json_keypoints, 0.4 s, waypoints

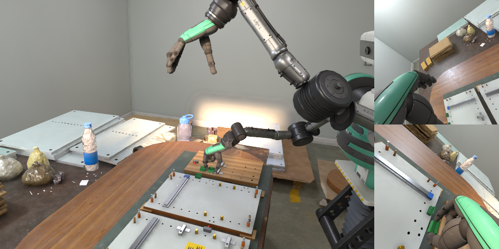R 548 -214 269, 1 0 -100, 98 -20 1, 13, tips 15 27 124, 15 65 125, 7 45 62, -10 42 56, -22 42 51. L 597 143 768, 0 0 -100, -100 0 0, 96, tips 15 12 123, 21 -106 124, 4 -106 125, -13 -107 122, -28 -104 102. Base. Camera 484 937 884, 15 -93 -33, -99 -16 2
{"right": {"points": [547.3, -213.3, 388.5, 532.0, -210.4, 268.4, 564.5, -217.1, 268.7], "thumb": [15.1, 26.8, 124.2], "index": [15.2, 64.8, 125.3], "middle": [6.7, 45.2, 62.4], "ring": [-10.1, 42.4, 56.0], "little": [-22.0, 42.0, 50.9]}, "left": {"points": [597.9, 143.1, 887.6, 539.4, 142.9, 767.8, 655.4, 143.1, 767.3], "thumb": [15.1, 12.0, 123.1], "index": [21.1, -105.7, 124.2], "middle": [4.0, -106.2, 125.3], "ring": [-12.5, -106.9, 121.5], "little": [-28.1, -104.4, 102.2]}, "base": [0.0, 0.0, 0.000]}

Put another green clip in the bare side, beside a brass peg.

{"right": {"points": [545.1, -207.1, 361.2, 536.1, -205.3, 241.1, 555.7, -209.3, 241.3], "thumb": [16.0, 38.5, 121.4], "index": [16.8, 54.1, 122.3], "ring": [-10.2, 42.6, 55.8], "little": [-21.4, 41.5, 51.2]}, "left": {"points": [597.8, 142.5, 887.6, 539.3, 142.4, 767.9, 655.3, 142.5, 767.4]}, "base": [0.0, -0.1, 0.000]}
